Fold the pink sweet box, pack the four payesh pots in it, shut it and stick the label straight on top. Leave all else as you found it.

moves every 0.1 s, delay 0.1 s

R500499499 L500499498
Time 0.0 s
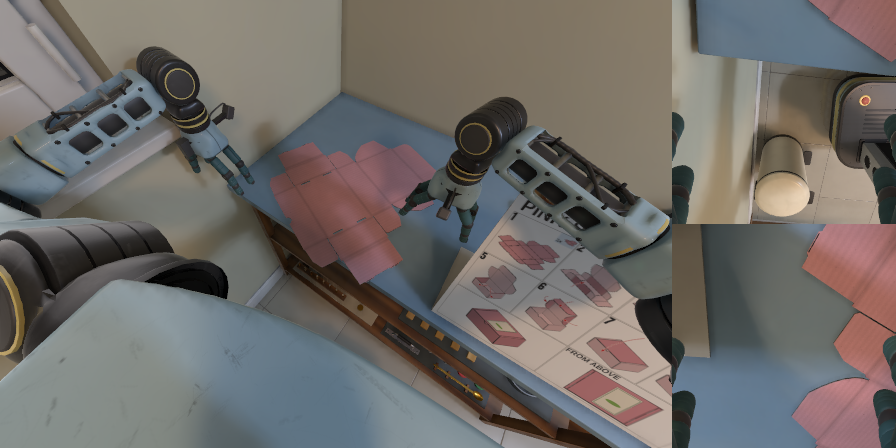C558 R554610324500600500414500551112t519434631i519566631m481566631r481434631e596562259 L436607353500600500586500449111t519566631i519434631m481434631r481566631e390561292 E530558

L509499494
L522499487
R501500498 L534499480
R501500498 L540499476
L542499475
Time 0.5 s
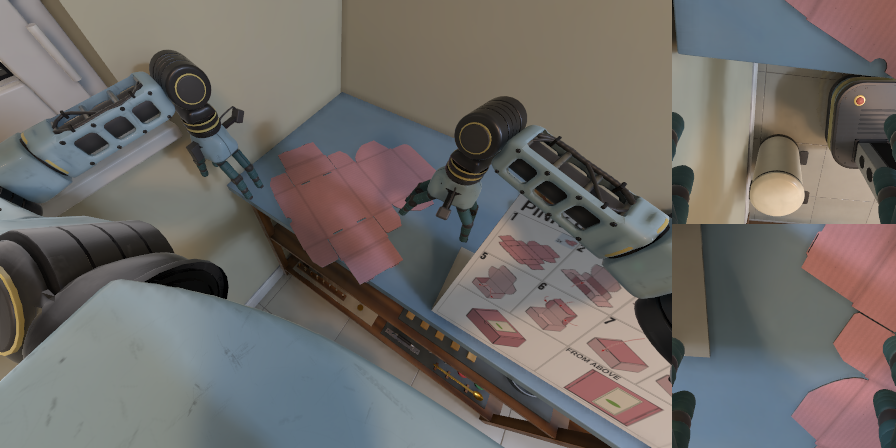C558 R554610324500600500414500551112t519434631i519566631m481566631r481434631e596562260 L441607350500600500586500449111t519566631i519434631m481434631r481566631e391560293 E530558

L542499474
L533499479
L520499486
L509500493
hold
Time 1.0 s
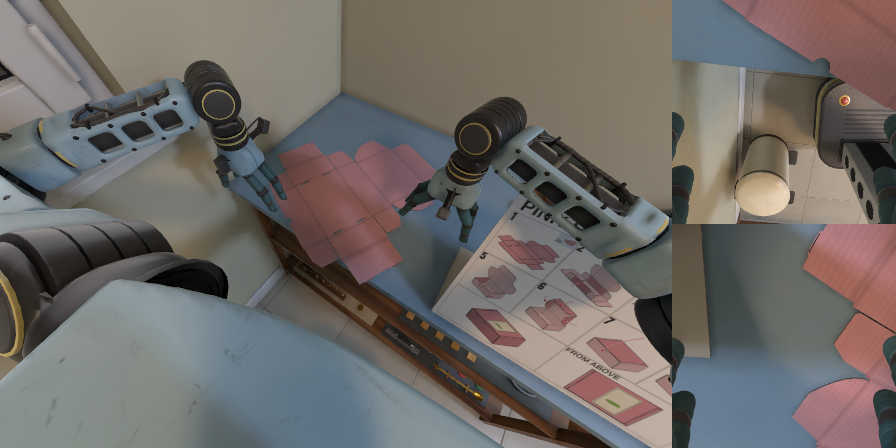C558 R554610324500600500414500551112t519434631i519566631m481566631r481434631e595562260 L456607341499600500586500449111t519566631i519434631m481434631r481566631e392556298 E530558

hold
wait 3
L501498498
hold
L501498498
hold
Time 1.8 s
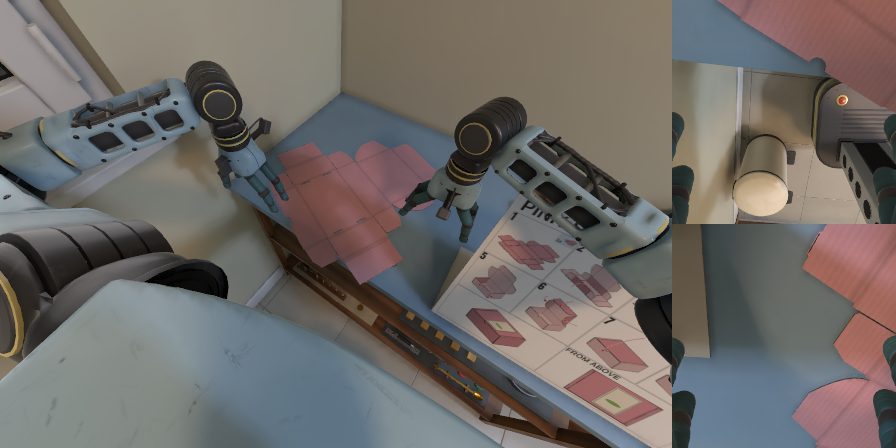C558 R554610324500600500414500551112t519434631i519566631m481566631r481434631e596562260 L457607341500600500586500449111t519566631i519434631m481434631r481566631e393556299 E530558

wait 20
R500496499e499497500 L500496498e500494501
R500491499e499491500 L500490498e500488501
R500484499e499484500 L501483498e500481501
R501477498e500477500 L501477499e500475501
R501471498e500472500 L500471499e500471501
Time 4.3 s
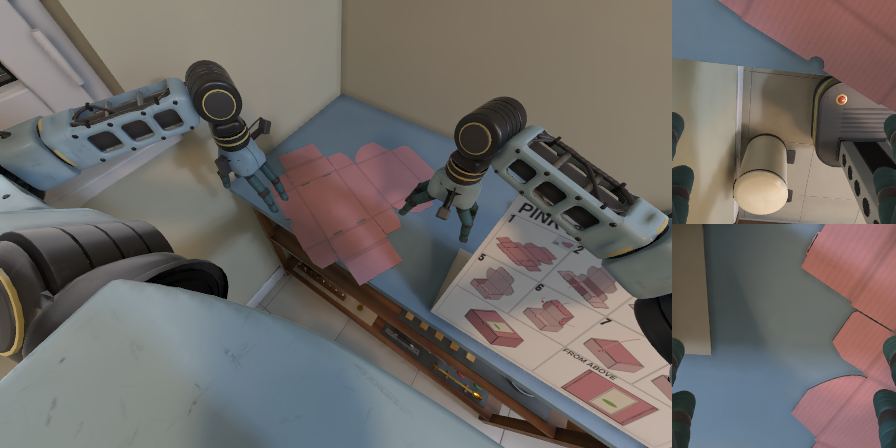C558 R554610324500600500414500551112t519434631i519566631m481566631r481434631e595563259 L457607340500600500586500449111t519566631i519434631m481434631r481566631e393556299 E530558

R501465498e500469501 L500465499e500469501
R500465499e499469501 L500465498e500470501
R500467499e499470501 L500467498e501470501
R500468498e499470501 L500468498e501470501
R500470498e500470500 L500469499e501469501
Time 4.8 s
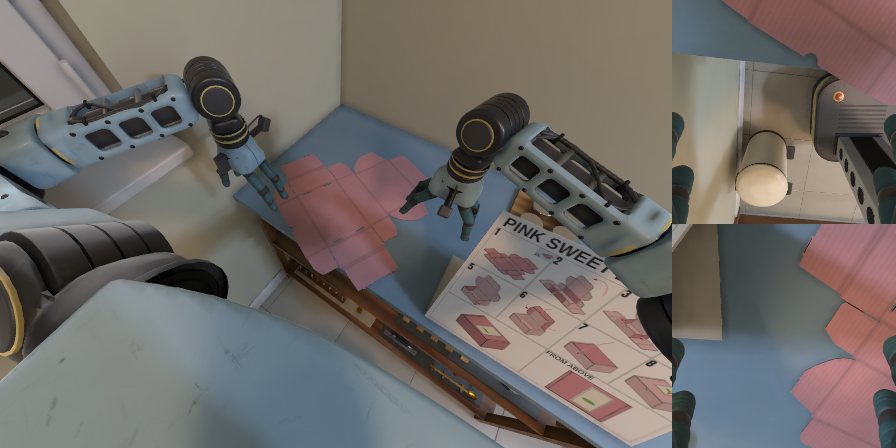C558 R554608324500600500414500551112t519434631i519566631m481566631r481434631e596562260 L457605340500600500586500449111t519566631i519434631m481434631r481566631e393555299 E530558

R500470498e500470500 L501470499e501469501
R501469498e499470501 L501469499e501468501
R501469499e499470501 L501469498e500468501
R501470499e499471501 L500470498e500469501
R500472499e499472501 L500472498e500471501
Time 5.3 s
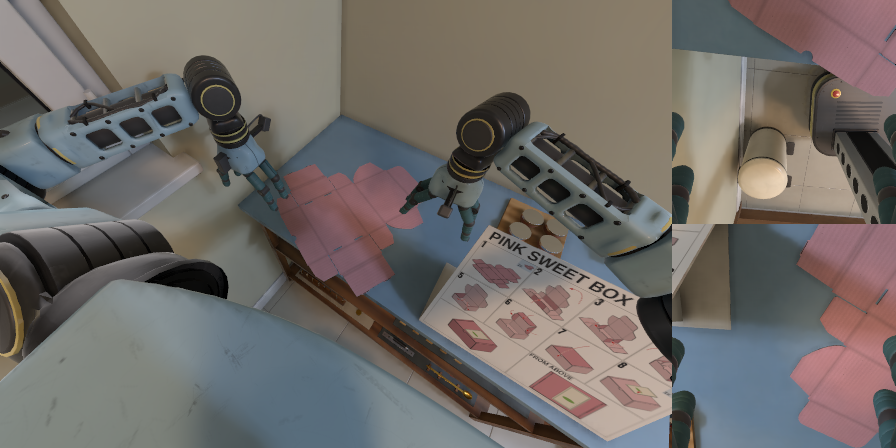C558 R554608324500600500414500551112t519434631i519566631m481566631r481434631e596562260 L457605341500600500586500449111t519566631i519434631m481434631r481566631e393555299 E530558

R500473498e499473501 L500473499e500473501
R500473498e499473500 L500473498e501473501
R500472498e499472500 L500472498e500471501
R500471498e499471500 L501470498e500470501
R501472498e499471500 L501471498e500469501
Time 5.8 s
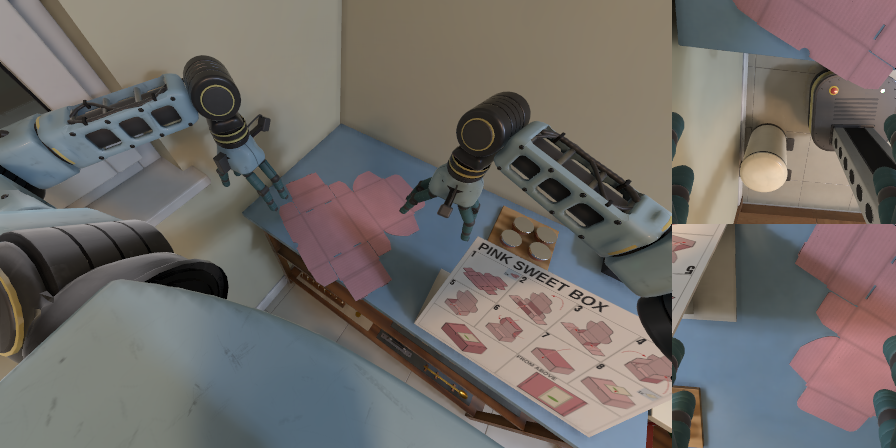C558 R554608324500600500414500551112t519434631i519566631m481566631r481434631e596562259 L457605340500600500586500449111t519566631i519434631m481434631r481566631e393556299 E530558

R501476498e499473500 L500475499e500469501
R501482498e499479500 L500482499e500475501
R500489499 L500489499e500484501
hold
hold
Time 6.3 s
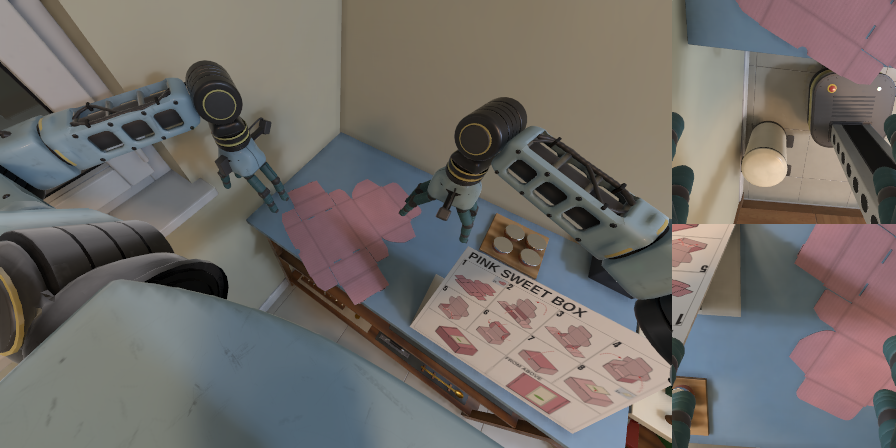C558 R554610324500600500414500551112t519434631i519566631m481566631r481434631e596563259 L457607341500600500586500449111t519566631i519434631m481434631r481566631e393555299 E530558

hold
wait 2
R501499498 L500499498
L499500499501503500500
L496502500501507500500
L494504501501511500500
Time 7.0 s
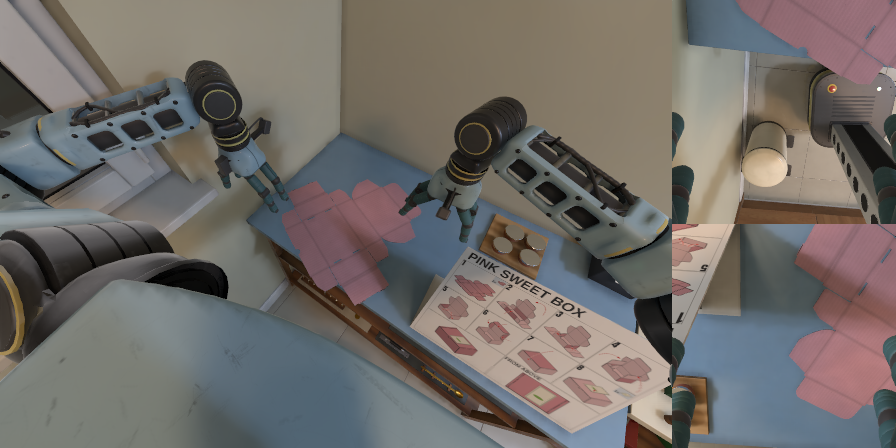C558 R554610324500600500414500551112t519434631i519566631m481566631r481434631e596563259 L457607341500600500586500449111t519566631i519434631m481434631r481566631e393555298 E530558

L491507502501516499500e498511492
L489509503502520499500e497514489
L486512504503525499500e498519486
L485514504503530499500e498522484
L485518503503534500500e500526483
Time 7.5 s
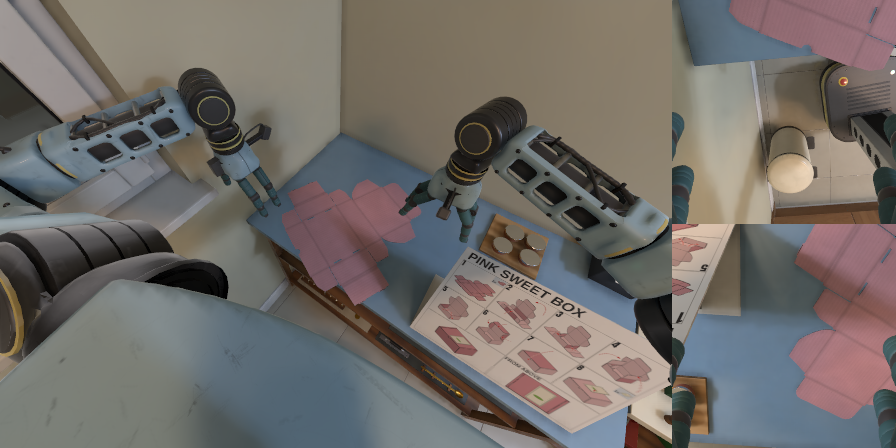C558 R554610324500600500414500551112t519434631i519566631m481566631r481434631e596562259 L453610342501600501574500433111t519566631i519434631m481434631r481566631e391560294 E530558

L485521502503539500500e501528481
L486524500503543500500e503530480
L488526498503547500500e506533479
L492529496503550500500e509536479
L496531495503553500500e513538479
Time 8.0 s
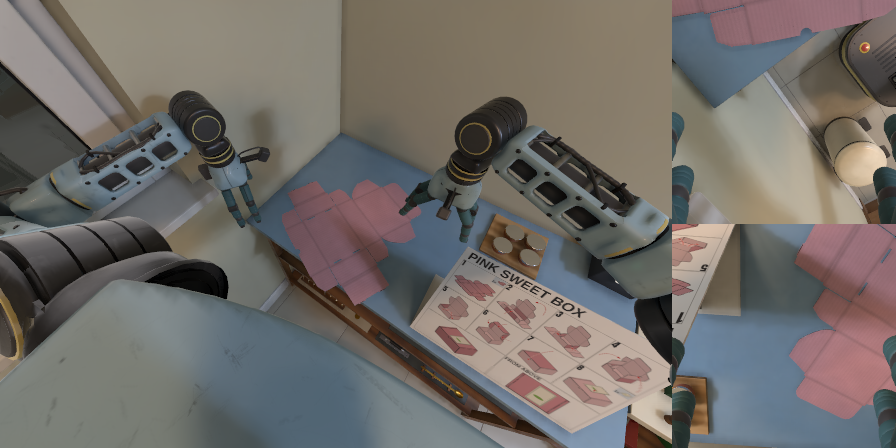C558 R554610324500600500414500551112t519434631i519566631m481566631r481434631e596563259 L447619344504600504524503403111t519566631i519434631m481434631r481566631e392572286 E530558

L501534493504556500500e517539479
L507535491504558500500e521540479
L513535490504560499500e525540480
L519534489505561498500e529539482
L525532488505562498500e532538483
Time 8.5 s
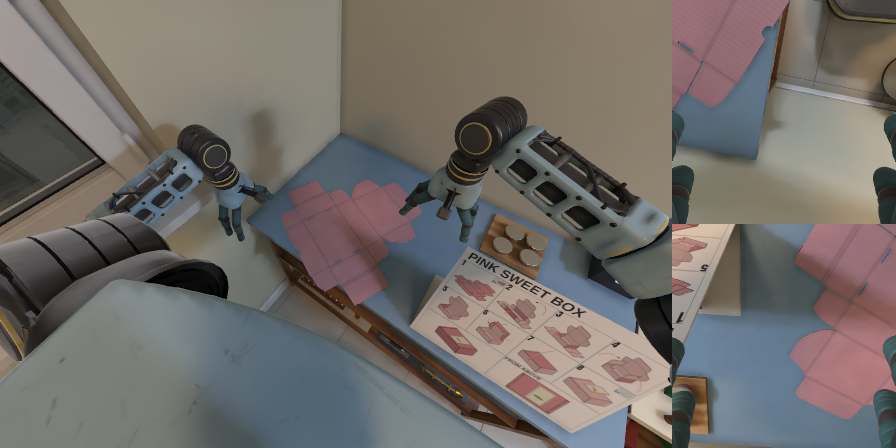C558 R554610324500600500414500551112t519434631i519566631m481566631r481434631e596563259 L447633342508600504449508415111t519566631i519434631m481434631r481566631e399588277 E530558

L530530487506562498500e535536485
L535527487507561497500e537533487
L539524487507560497500e538530488
L542520488508558496500e538527490
L543516489509555496500e538523491
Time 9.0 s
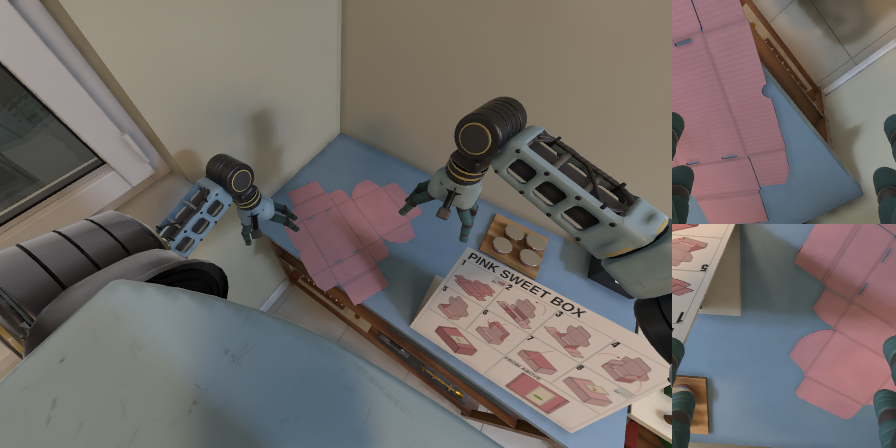C558 R554610324500600500414500551112t519434631i519566631m481566631r481434631e595563260 L459646337515599502402515485111t519566631i519434631m481434631r481566631e413602271 E530558

L543513489509552496500e537520492
L541509490509547496500e535517494
L538506491508543496500e532514495
L534503492508537497500e528511496
L530502493507532497500e525509497
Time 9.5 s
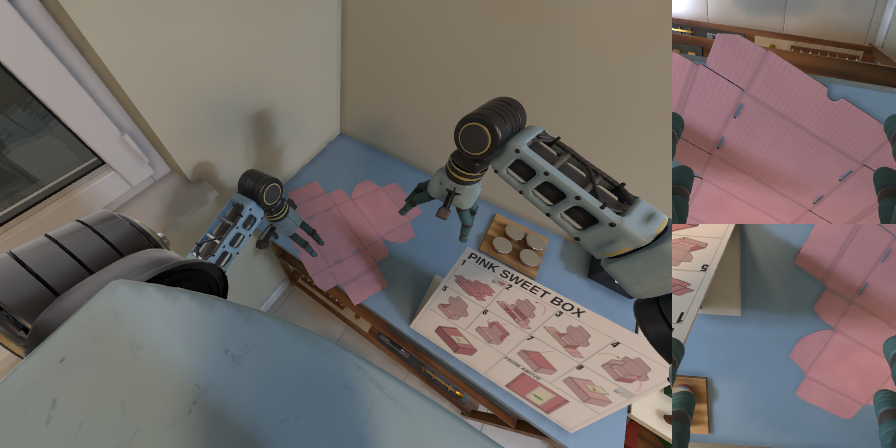C558 R554610324500600500414500551112t519434631i519566631m481566631r481434631e595563260 L475651334521598500415518550111t519566631i519434631m481434631r481566631e427611267 E530558

L525501494506526498500e520507498
L519500496505519498500e515505499
L513499497504513498500e510503499
hold
hold
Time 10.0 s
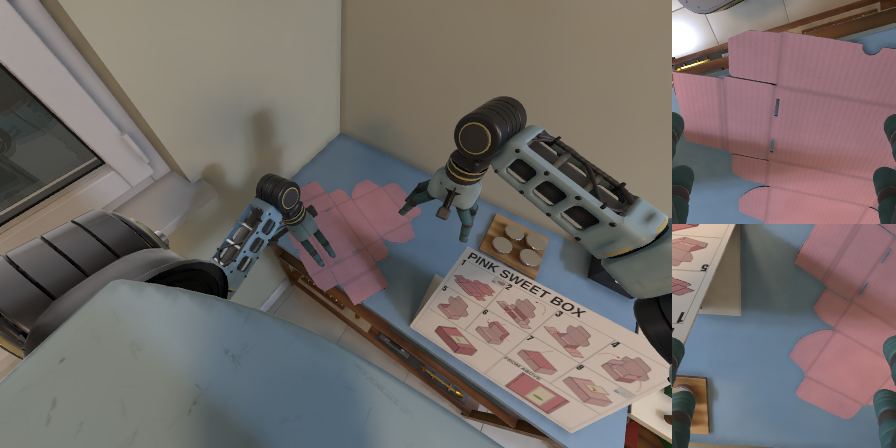C558 R554610324500600500414500551112t519434631i519566631m481566631r481434631e595562260 L486652332524597500443514581111t519566631i519434631m481434631r481566631e435613266 E530558

hold
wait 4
L499500498
hold
hold
hold
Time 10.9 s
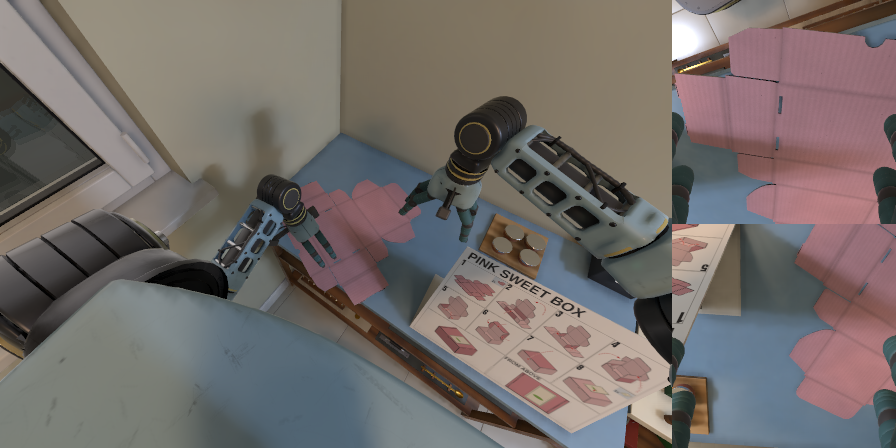C558 R554610324500600500414500551112t519434631i519566631m481566631r481434631e595562260 L486652331525597500446514583111t519566631i519434631m481434631r481566631e435613266 E530558

hold
R499504496500501499500
R497518491500503497500
R493540481501506494500e497527492
R486561469502509491500e493545486
R475576456505512489500e489559477
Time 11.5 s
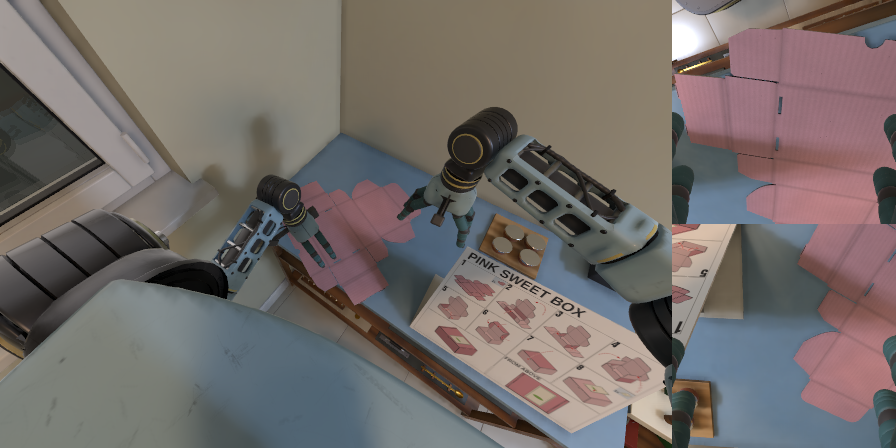C558 R554613323502600500415502552112t519434631i519566631m481566631r481434631e595565259 L486652331525597500446514583111t519566631i519434631m481434631r481566631e435613266 E530558

R463580444508514490500e484567469
R450575435512515494500e480569460
R442560431515516500500e477566453
R439542432516516504500e476557450
R443525440515515507500e477545453
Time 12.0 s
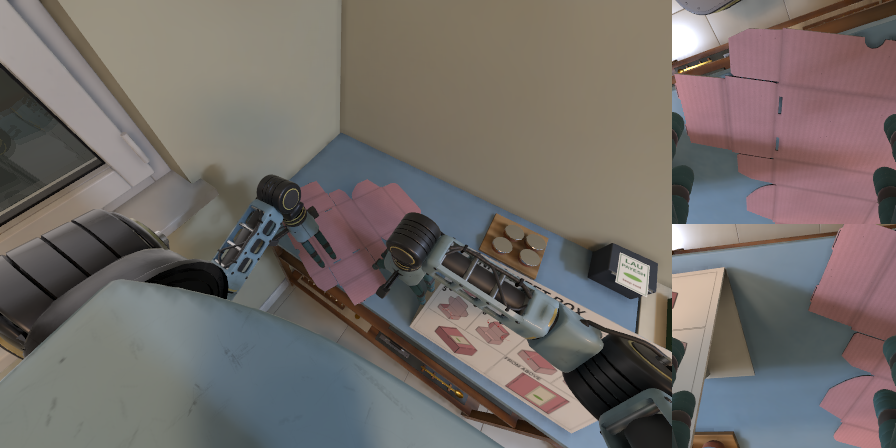C558 R539646301515598509428505569112t519434631i519566631m481566631r481434631e589592246 L486652331525597500446514583111t519566631i519434631m481434631r481566631e435613266 E530558

R454512453512513508500e481532462
R470504470508509507500e487520474
R484501484
R494500493502502502500
hold
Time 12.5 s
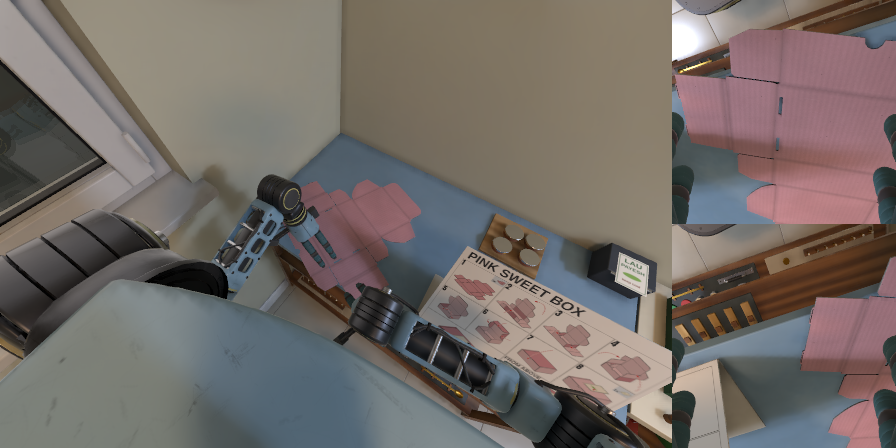C558 R521652284509597522440487579112t519434631i519566631m481566631r481434631e582605232 L487652332525597500446514583111t519566631i519434631m481434631r481566631e435613267 E530558

R500500499
hold
hold
B502504499
B506513496
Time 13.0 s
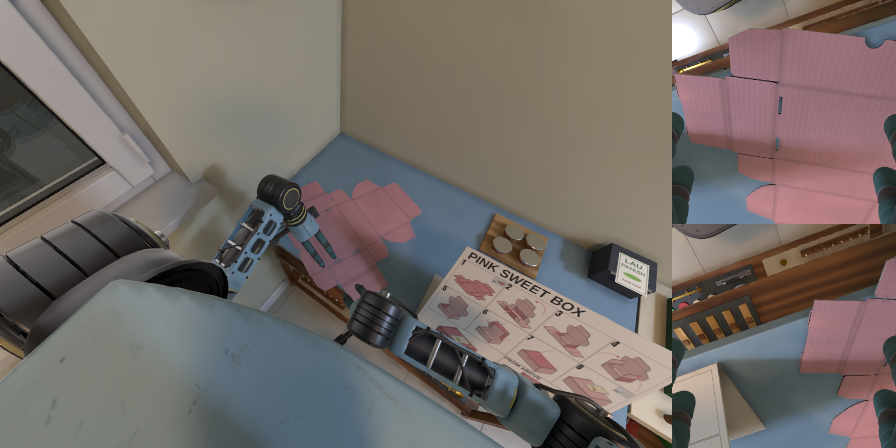C558 R521652283509597523441486580112t519434631i519566631m481566631r481434631e581605232 L487652332525597500446514583111t519566631i519434631m481434631r481566631e435613266 E530558

B511526493
B515538490
B520547487
B523552485
B523553485
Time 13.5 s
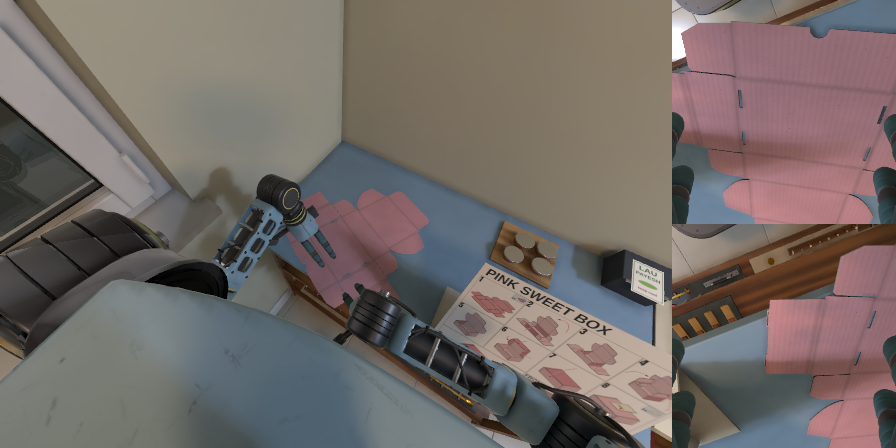C558 R520652284509597523441486579112t519434631i519566631m481566631r481434631e583605231 L486652332525597500446514583111t519566631i519434631m481434631r481566631e437613264 E530558

B522552486
B520547487
B517539489
B512528492
B507516495
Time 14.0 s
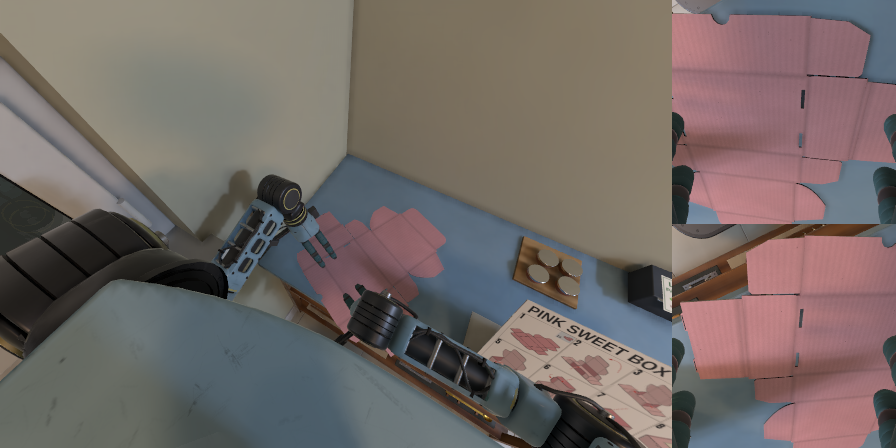C558 R521652283509597523441487580112t519434631i519566631m481566631r481434631e584605229 L487652331525597500446514583111t519566631i519434631m481434631r481566631e437613263 E530558

hold
hold
hold
hold
hold
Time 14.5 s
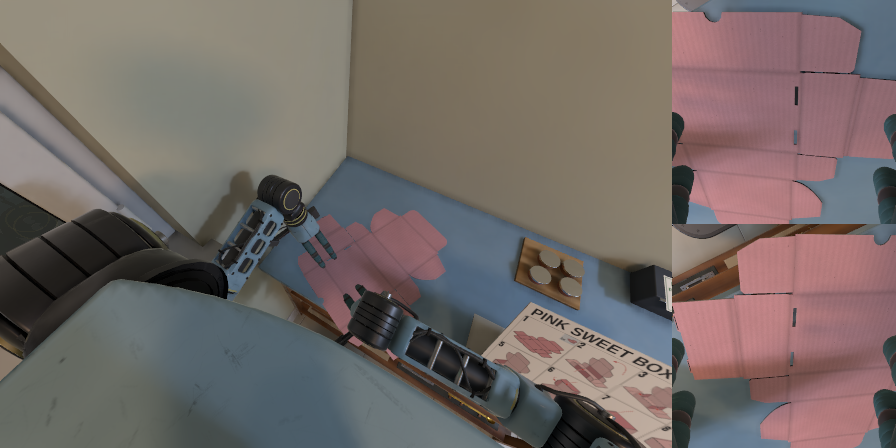C558 R521652283509597523441486579112t519434631i519566631m481566631r481434631e581605232 L487652331525597501446514583111t519566631i519434631m481434631r481566631e435613267 E530558

hold
hold
hold
hold
R510516510495500502500 L513515506500500505500
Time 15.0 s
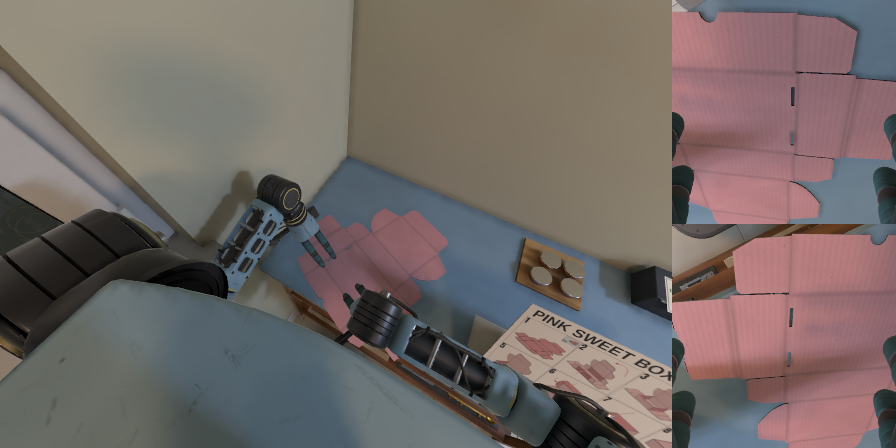C558 R521652283509597523441487579112t519434631i519566631m481566631r481434631e581605232 L487652332525597500446514583111t519566631i519434631m481434631r481566631e435613266 E530558

R519533523491501504500 L525532515500500511500
R526546534487501505500 L536545523500500515500
R529550537486502506500 L539549525500499516500
R527550533487502506500 L536550522501500515500e543499534
R522549526490501505500 L529549517501500512500e541497528
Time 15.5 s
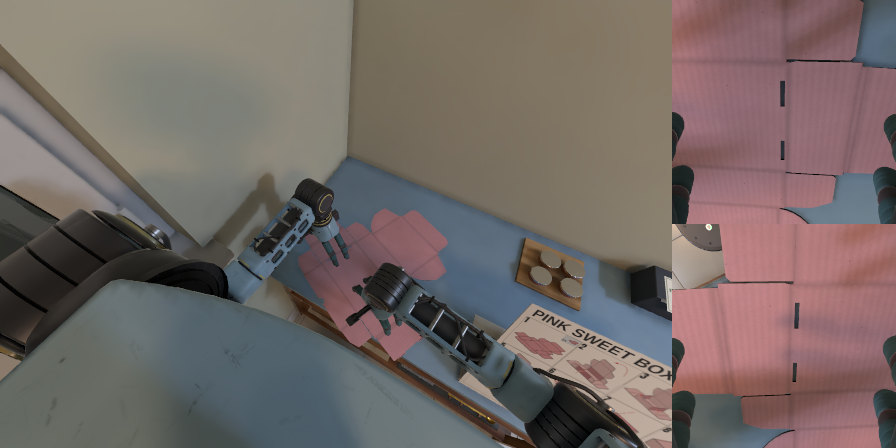C558 R529667293504600508442496582112t519434631i519566631m481566631r481434631e580604234 L497667339509600499443506582111t519566631i519434631m481434631r481566631e444614276 E530558

R514547516494501503500 L519546510501500508500
R507544508497500502500 L510543504501500504500
R503536502 L504535501
R501526500 L501526500
R500517499 L500516500
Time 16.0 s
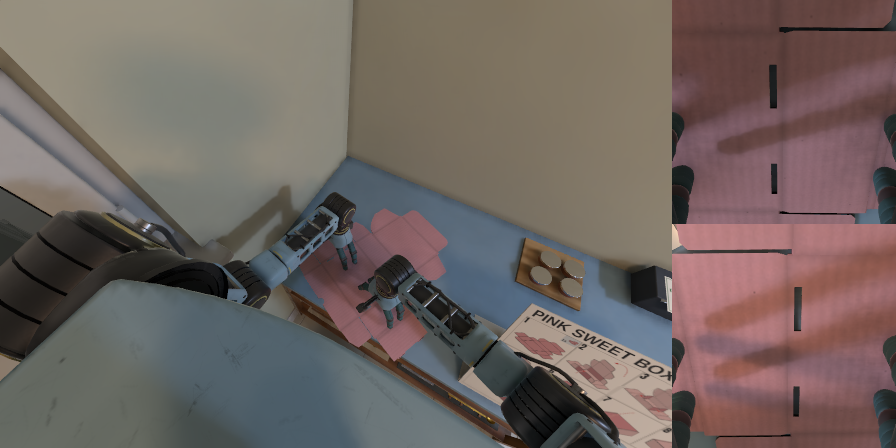C558 R533685299500600500443500582112t519434631i519566631m481566631r481434631e574604239 L503685342500600499443500582111t519566631i519434631m481434631r481566631e456613284 E530558

R501510499 L500510498
R504505498500498500500 L501505495501498500500
R508503496500496500500 L502503491500496500500
R515503494500493500500 L503503485500493500500
R521503491500490500500 L505503479500489500500
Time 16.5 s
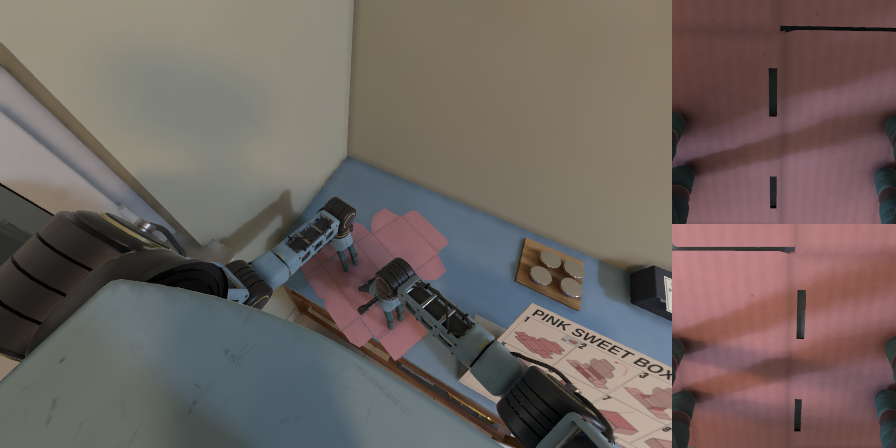C558 R535688299500600500441500581112t519434631i519567631m481567631r481434631e573605240 L504688342500600500441500581111t518567631i519434631m481434631r481567631e457613285 E530558

R525503489500487500500 L507503474500487500500
R526503489500486500500 L507503473500487501500t500498501
R522503491500488500500 L506503477500489501500r500498501
R517503493500491500500i500498501 L505503482500491501500i500499500
L503503488
